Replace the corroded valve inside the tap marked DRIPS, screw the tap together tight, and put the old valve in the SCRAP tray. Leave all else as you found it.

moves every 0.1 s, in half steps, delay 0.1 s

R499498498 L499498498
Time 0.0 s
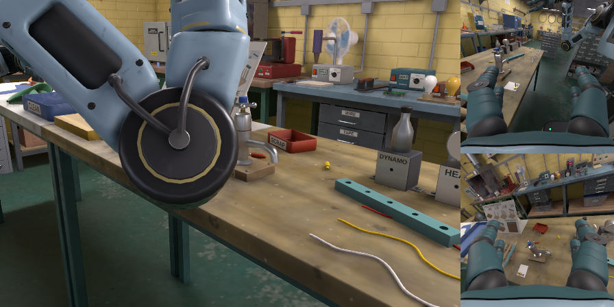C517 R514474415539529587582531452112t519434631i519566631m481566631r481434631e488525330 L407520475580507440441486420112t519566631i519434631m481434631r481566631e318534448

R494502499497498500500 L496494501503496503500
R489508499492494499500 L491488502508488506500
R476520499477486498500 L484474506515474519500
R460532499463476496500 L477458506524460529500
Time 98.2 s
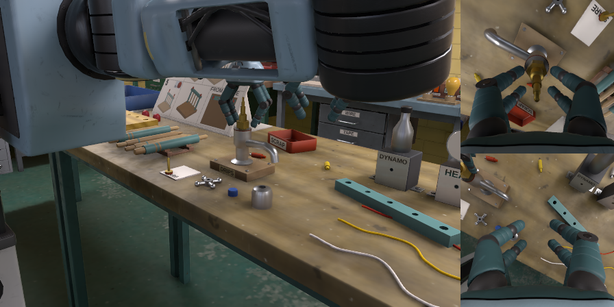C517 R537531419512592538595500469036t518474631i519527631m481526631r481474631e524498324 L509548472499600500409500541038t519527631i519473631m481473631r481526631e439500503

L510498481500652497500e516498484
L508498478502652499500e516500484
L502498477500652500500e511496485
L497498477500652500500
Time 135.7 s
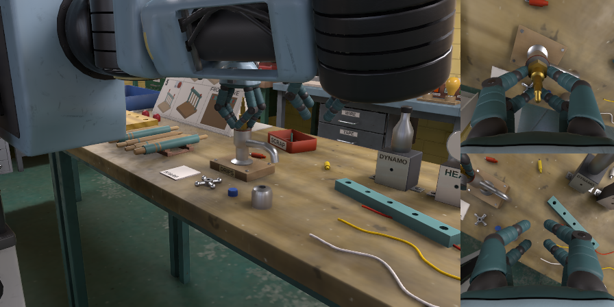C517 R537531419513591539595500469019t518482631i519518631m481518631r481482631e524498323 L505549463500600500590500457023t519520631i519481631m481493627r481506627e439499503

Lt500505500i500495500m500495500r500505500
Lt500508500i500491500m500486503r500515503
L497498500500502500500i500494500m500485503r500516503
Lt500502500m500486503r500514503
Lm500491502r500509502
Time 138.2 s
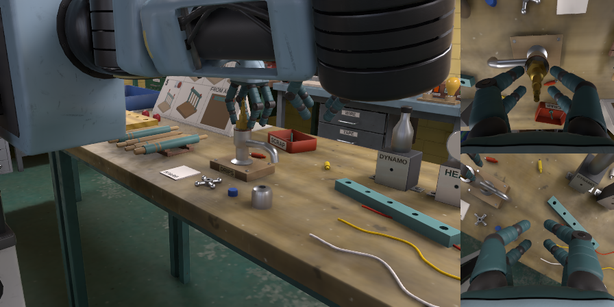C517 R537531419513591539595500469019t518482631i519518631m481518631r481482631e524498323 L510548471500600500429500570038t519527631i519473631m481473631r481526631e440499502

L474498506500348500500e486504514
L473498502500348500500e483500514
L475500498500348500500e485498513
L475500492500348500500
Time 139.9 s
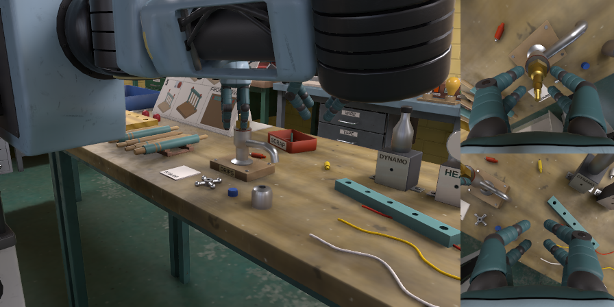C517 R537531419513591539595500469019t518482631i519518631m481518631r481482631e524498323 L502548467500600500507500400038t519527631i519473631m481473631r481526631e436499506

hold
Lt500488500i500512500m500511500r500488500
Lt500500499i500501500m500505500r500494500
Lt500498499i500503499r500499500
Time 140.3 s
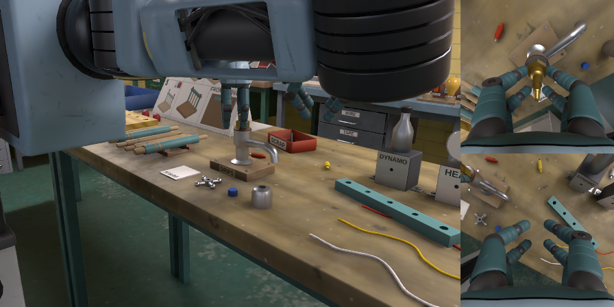C517 R537531419513591539595500469019t518482631i519518631m481518631r481482631e524498323 L502548467500600500507500400023t519519632i519480632m481484631r481515631e436499506

Lt500491497i500512496m500507498r500492497
Lt500484495i500520493m500515494r500484493
Lt500481492i500525489m500520490r500479489
L497500503500510500500r500484492
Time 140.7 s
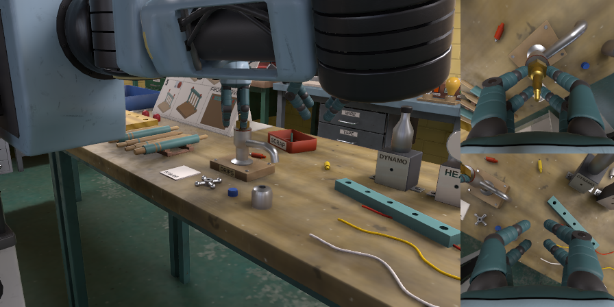C517 R537531419513591539595500469019t518482631i519518631m481518631r481482631e524498323 L502548467500600500507500400021t519518632i519481632m481492628r481506628e436499506

L497500505500530500500t500482493m500512494r500489494
L497500513500564500500m500511494
L500500518500600500500
L504500520500626500500
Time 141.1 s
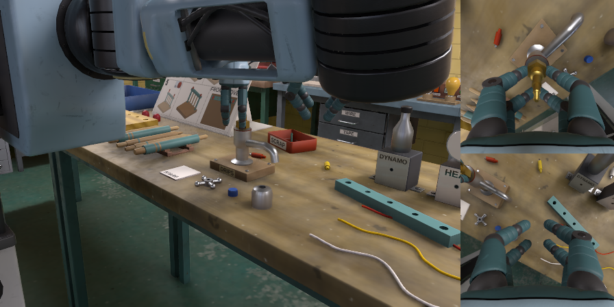C517 R537531419513591539595500469019t518482631i519518631m481518631r481482631e524498323 L502548468500600500487500401021t519518631i519481631m481493628r481505627e436500506

L508500522500642500500e503496497
L512500518500648500500e506496495
L516500516500650500500e511492491
L519500510500652500500
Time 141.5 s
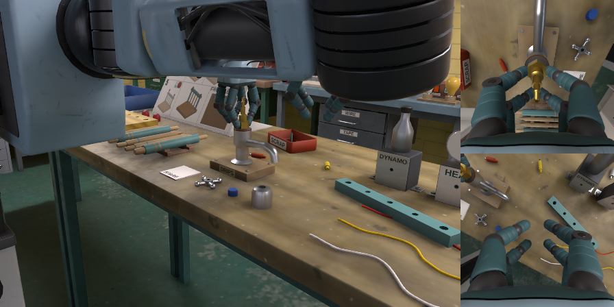C517 R537531419513591539595500469019t518482631i519518631m481518631r481482631e524498323 L504549471500600500423500437021t519518631i519481631m481493627r481505627e436500506

L521500506500652500500
L521500501500652500500
L520500496500652500500
L519500492500652500500e520498481
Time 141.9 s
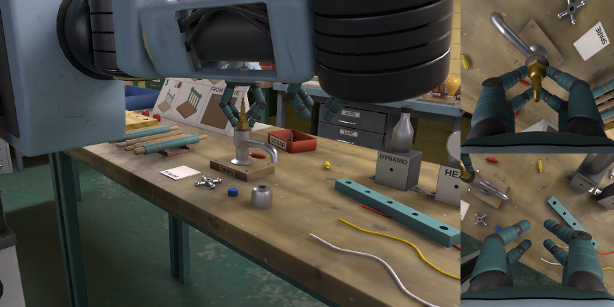C517 R537531419513591539595500469019t518482631i519518631m481518631r481482631e524498323 L507549472500600500401500513021t519518631i519481631m481493627r481505627e437499504

L517500486500652500500e520498481
L513498481500652500500e514494483
L511498478499652498500e517498483
L505498475499652498500e516496484
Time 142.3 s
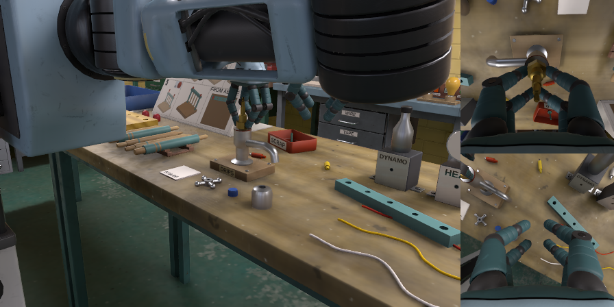C517 R538531419513591539595500469019t518482631i519518631m481518631r481482631e524498323 L511549470500600500443500582021t519518631i519481631m481493627r481505627e440499502

L500498474500652500500
L494500474502652499500
L490500475502652499500
L484500477500652500500
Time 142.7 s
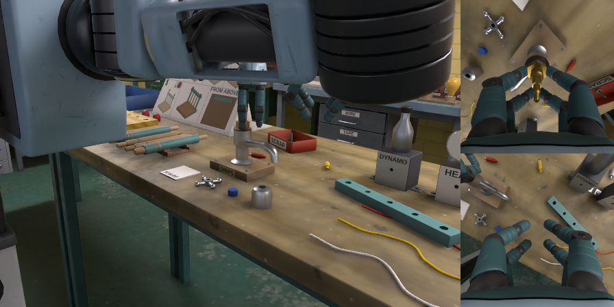C517 R538531419513591539595500469019t518482631i519518631m481518631r481482631e524498323 L511549466500600500521500598021t519518631i519481631m481493627r481505627e442499500

L481498480500652500500e498500501
L476500483500652500500e497500505
Re500496500 L474500488500652500500e492498509
L471500493500648500500e490500510
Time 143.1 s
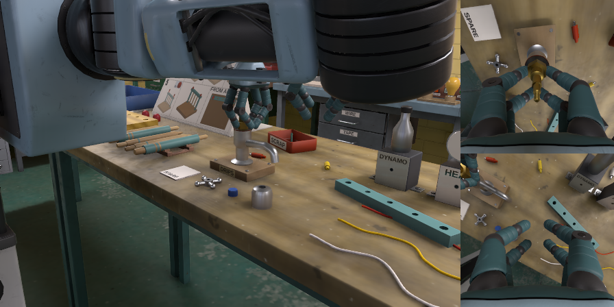C517 R538531419513591539595500469019t518482631i519518631m481518631r481482631e524498323 L509549463500600500586500551021t519518631i519481631m481493627r481505627e442499500

L472500497500644500500e489500512
L474498500500626500500
L480498504500600500500
L484498503500566500500
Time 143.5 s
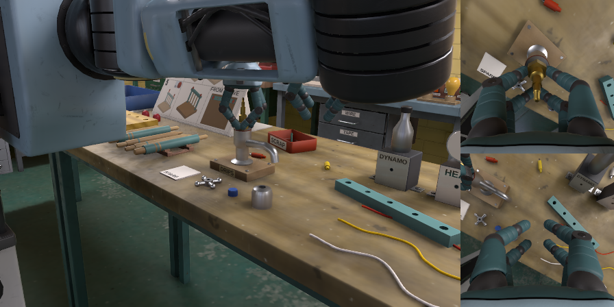C517 R537531419513591539595500469019t518482631i519518631m481518631r481482631e524498323 L506549463500600500598500478021t519518631i519481631m481493627r481505627e440499502

L490498503500536500500
hold
hold
hold
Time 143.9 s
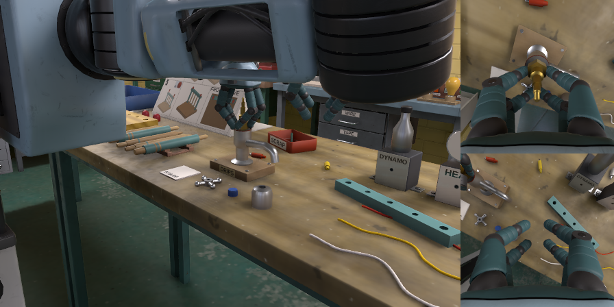C517 R538531419513591539595500469019t518482631i519518631m481518631r481482631e524498323 L505549463500600500590500457021t519518631i519481631m481493627r481505627e439499503

hold
Lt500487496i500519493m500508496r500492496
Lt500496499i500507498m500503499r500497499
Lt500501500i500499500m500499500r500501500
Lt500503500i500497500m500497500r500503500
Lt500504500i500495500m500495500r500505500
Lt500509499i500490499m500486502r500516502
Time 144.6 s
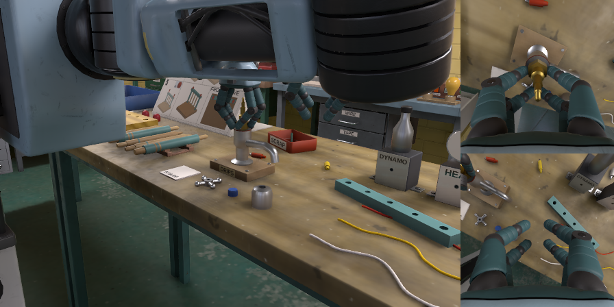C517 R537531419513591539595500469019t518482631i519518631m481518631r481482631e524498323 L505549463500600500590500457026t519521632i519479632m481491628r481507628e439499503

L497500500i500494500m500485503r500517503
Lt500504500i500497500m500487503r500515503
Lt500499500r500509502
Lm500495501r500505501
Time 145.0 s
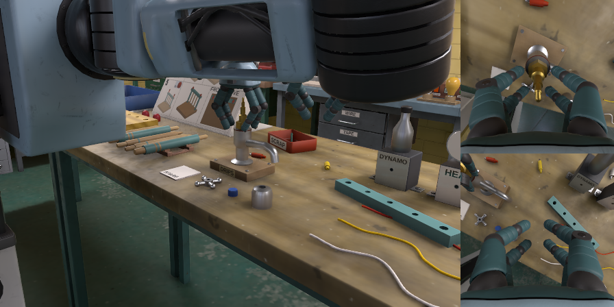C517 R537531419513591539595500469019t518482631i519518631m481518631r481482631e524498323 L505549463500600500590500457040t519529631i519473631m481477631r481523630e439499503

L497498500500496500500
L499498498500478500500m500498500r500502500
L503498497500454500500
L510498497500418500500
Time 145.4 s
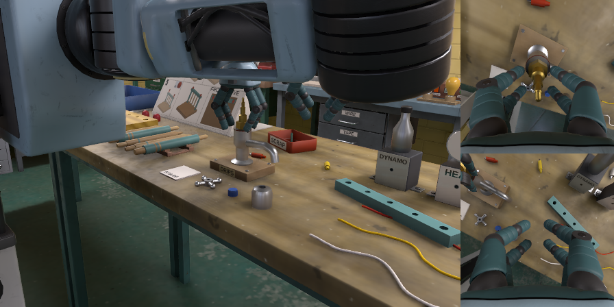C517 R537531419513591539595500469019t518482631i519518631m481518631r481482631e524498323 L505549463500600500593500462037t519527631i519473631m481474631r481526631e439500503

L517498499500386500500e514498486
L520498502500364500500e516496484
Re500496500 L519498505500354500500e513494487
L517498512500350500500e511498488
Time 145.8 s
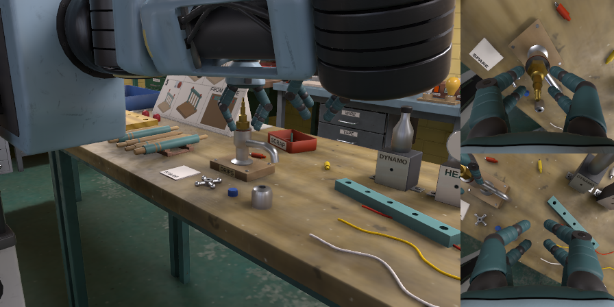C517 R537531419513591539595500469019t518482631i519518631m481518631r481482631e524498323 L508549463499600500598501521037t519527631i519473631m481473631r481527631e441499501

L516498516502348499500e506496492
L512498518502348499500
L509498521502348499500
L505498522499348498500
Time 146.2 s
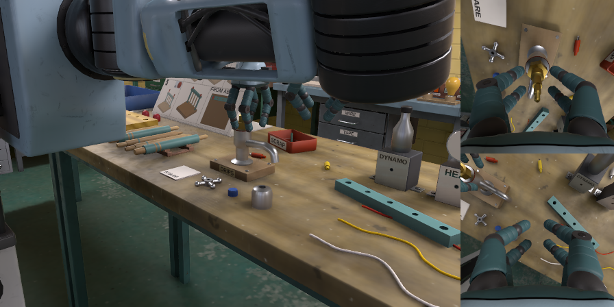C517 R537531419513591539595500469019t518482631i519518631m481518631r481482631e524498323 L511548465500600500551500586037t519527631i519473631m481473631r481527631e442499500

L499500524499348498500e497500505
L493500524500350500500e494500508
L489500522500350500500e492496509
L485498520500350500500
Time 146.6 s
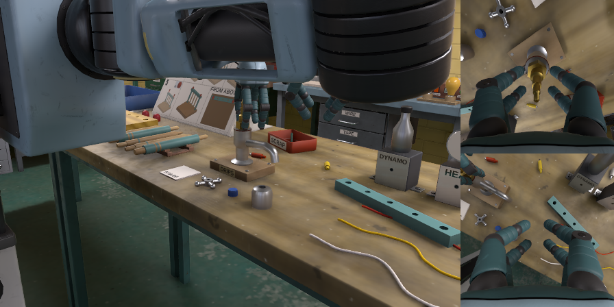C517 R537531419513591539595500469019t518482631i519518631m481518631r481482631e524498323 L511548469500600500472500596037t519527631i519473631m481473631r481527631e441499500

L481498518500348500500
L479498515500348500500
L475500510500348500500e484504516
L474500506500348500500e486502514
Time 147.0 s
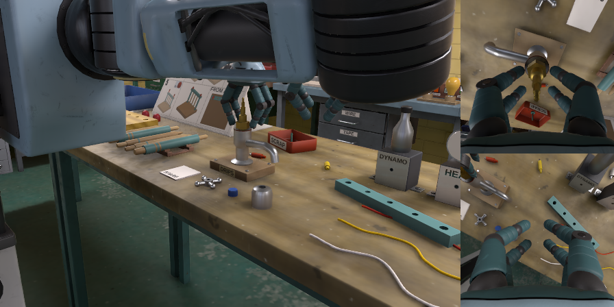C517 R537531419513591539595500469019t518482631i519518631m481518631r481482631e524498323 L509548471500600500410500545037t519527631i519473631m481473631r481527631e439499503

L473500502500348500500e481498515
L473500496500348500500e485496513
L475498492500348500500
L479498487500348500500
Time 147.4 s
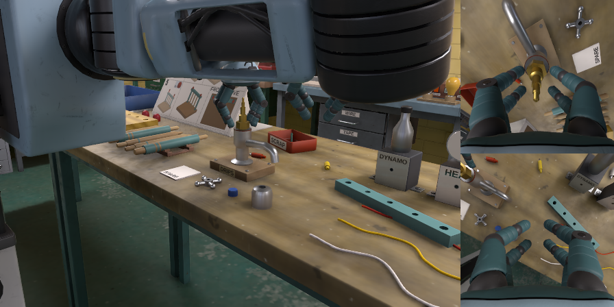C517 R537531419513591539595500469019t518482631i519518631m481518631r481482631e524498323 L505549472500600500407500464037t519527631i519473631m481473631r481527631e436499505

L480498482500348500500
L483500480500352500500
L488500479500362500500
L492500484500388500500e503498497
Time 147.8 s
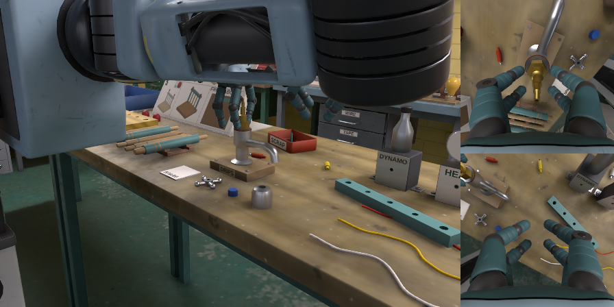C517 R537531419513591539595500469019t518482631i519518631m481518631r481482631e524499323 L502549469500600500462500408037t519527631i519473631m481473631r481527631e435500506

L494500487500416500500
L496500493500450500500
hold
hold
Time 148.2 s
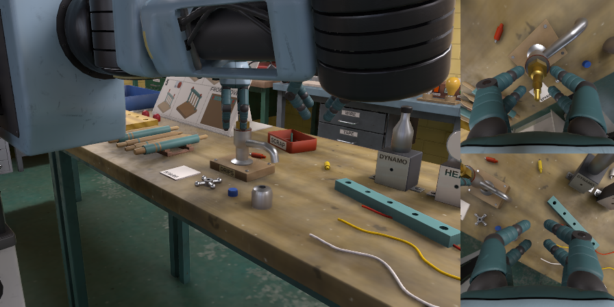C517 R537531419513591539595500469019t518482631i519518631m481518631r481482631e524498323 L502549467500600500506500400037t519527631i519473631m481473631r481527631e436499506

hold
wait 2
Lt500488500i500513500m500512500r500488500
hold
Lt500488500i500512500m500512500r500488500
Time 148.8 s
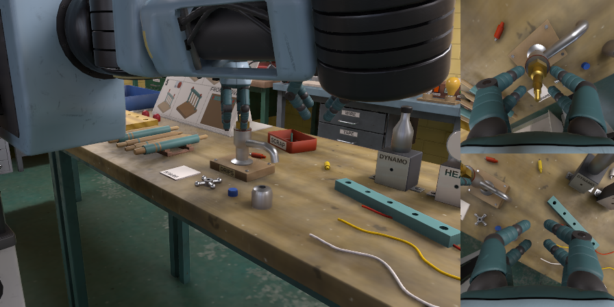C517 R537531419513591539595500469019t518482631i519518631m481518631r481482631e524498323 L502549467500600500508500400034t519525631i519475632m481475631r481525631e436499506

Lt500492496i500513494m500512495r500488495
Lt500480490i500531483m500527485r500473485
Lt500472483i500542471m500535475r500466475
L497498503499510498500m500528479r500472479
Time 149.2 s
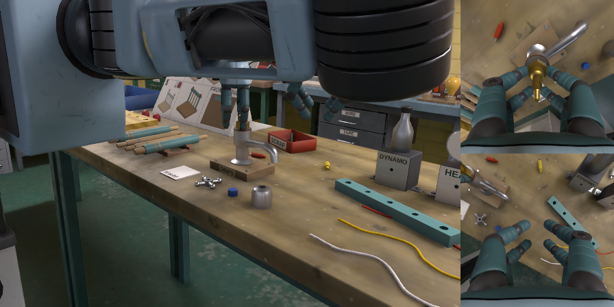C517 R537531419513591539595500469019t518482631i519518631m481518631r481482631e524498323 L502549467500600500508500400021t519519631i519481631m481492628r481508627e436499506

L497498505499532498500t499470482i500543469m500527478r500473479
L499498511499564498500i500543468m500528478r500473479
L501498517500602500500i500544468
L504496520500628500500t500470483
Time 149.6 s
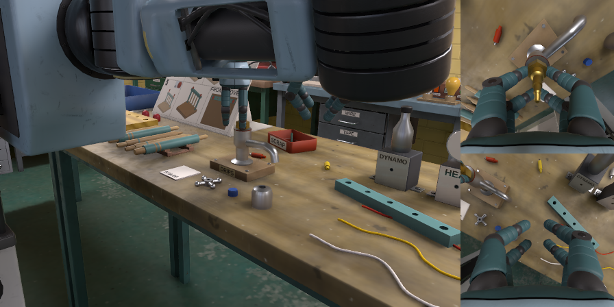C517 R537531419513591539595500469019t518482631i519518631m481518631r481482631e524498323 L502549468500600500494500400020t518518630i519482631m481495626r481505625e436500506

L508496519500644500500e500496497
L512498518499650498500e505494496
L516498516499654498500e508494494
L519498510499654498500e512498490
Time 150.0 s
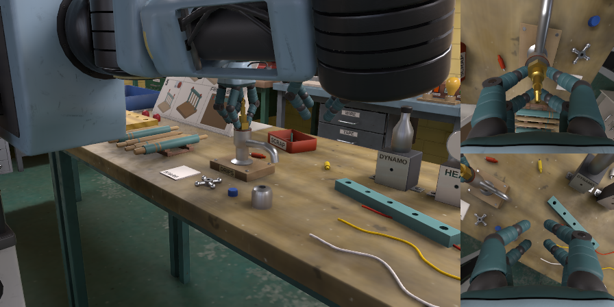C517 R537531419513591539595500469019t518482631i519518631m481518631r481482631e524498323 L503549471500600500429500429020t518518630i519482631m481495626r481505625e436500506

L519496505500654500500e517500486
L521496501500654500500e517498483
L519496495500654500500e517496483
L518496490500654500500
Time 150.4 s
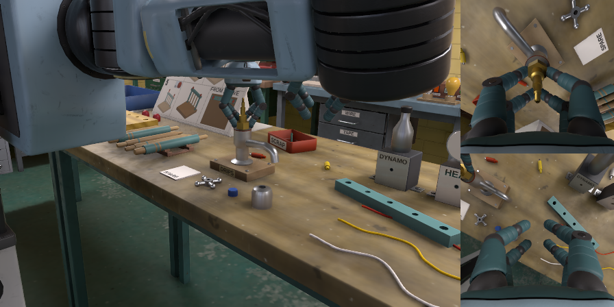C517 R538531419513591539595500469019t518482631i519518631m481518631r481482631e524498323 L507549472500600500400500505020t518518630i519482631m481495626r481505625e438499504

L515496487500652500500
L513496484500640500500
L507496484500620500500
L503496485500598500500
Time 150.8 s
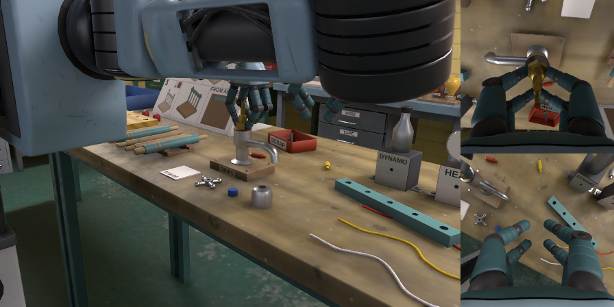C517 R538531419513591539595500469019t518482631i519518631m481518631r481482631e524498323 L510549470500600500435500576020t518518630i519482631m481495626r481505625e440499502

L500496487500578500500
L498496488500566500500e505494493
L497496490500560500500
L495496491500560500500
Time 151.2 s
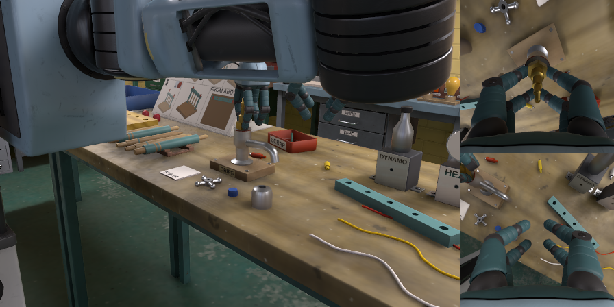C517 R538531419513591539595500469019t518482631i519518631m481518631r481482631e524498323 L511549468500600500479500598020t518518630i519482631m481495626r481505625e442500500

L495496491500558500500
L495496491500558500500
L495496491500558500500t501470483i499544467
L492496491500558500500
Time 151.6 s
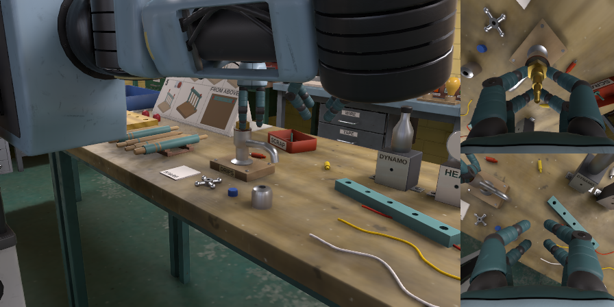C517 R538531419513591539595500469019t518482631i519518631m481518631r481482631e524498323 L512549467500600500511500599020t518518630i519482631m481495626r481505625e442499500

L492496491500558500500
L491496492502556499500
L491496492502556499500
L489496493502556499500e503494497
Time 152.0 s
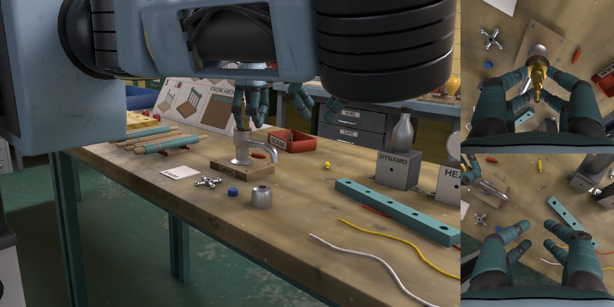C517 R538531419513591539595500469019t518482631i519518631m481518631r481482631e524498323 L511549465500600499541501591020t519518630i519482631m481495626r481505625e442500500

L489496493500558500500e502494499
L489496493501558502500e503496497
L488496495500558500500e502498499
L488496495500558500500e502500499
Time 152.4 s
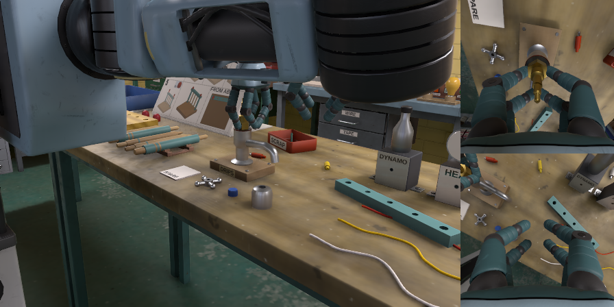C517 R538531419513591539595500469019t518482631i519518631m481518631r481482631e524498323 L510549464500600499567500574020t519518630i519482631m481495626r481505625e442500500

L488496495502556499500e498496501
L486496496502556499500
L487496497502556499500
L487496497500558500500
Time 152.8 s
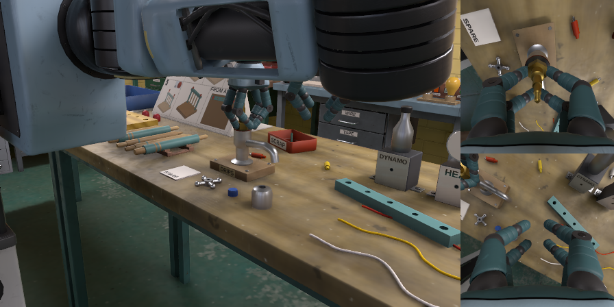C517 R538531419513591539595500469019t518482631i519518631m481518631r481482631e524498323 L509549463500600500587500549020t519518630i519482631m481495626r481505625e442499500

L486496499500558500500
L486496499500558500500
L487496500502556499500
L487496500502556499500
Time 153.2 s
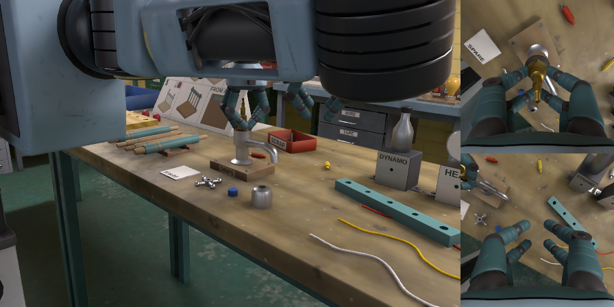C517 R538531419513591539595500469019t518482631i519518631m481518631r481482631e524498323 L508549462500600499598500520020t519518630i519482631m481495626r481505625e441500501

L486496501502556499500
L486496501500556500500
L487496503500558500500
L487496503502554499500e494494502
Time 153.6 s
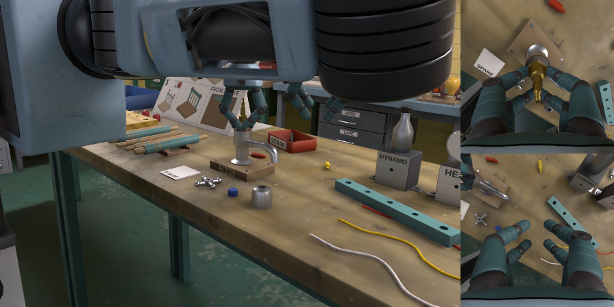C517 R538531419513591539595500469019t518482631i519518631m481518631r481482631e524498323 L506549462500600500599500489020t519518630i519482631m481495626r481505625e440500502

L488496505502550499500e497494505
L490496503502538499500e497494503
L494496502500524500500e498498501
hold
